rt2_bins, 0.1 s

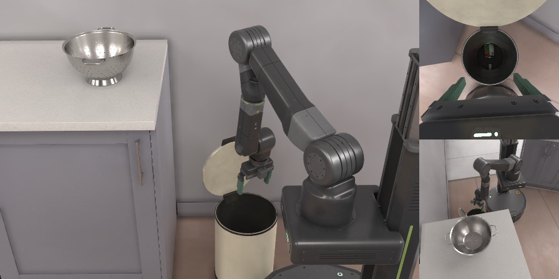R 227 -400 509, 8 -14 -99, -85 -52 0, 110. Camera 387 1144 1726, 0 -84 -55, -100 0 -1

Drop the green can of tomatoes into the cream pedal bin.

1 128 128 128 128 128 128 0
